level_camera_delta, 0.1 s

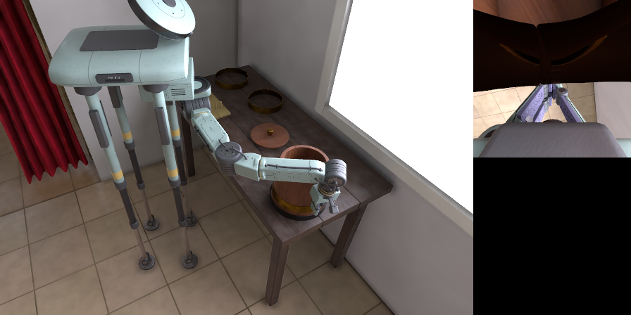R 308 1013 793, -6 98 19, 96 0 27, 0. Base. Camera 1103, 0 69 73, 100 -1 0

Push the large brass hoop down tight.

R500510501500500500500 B500500500
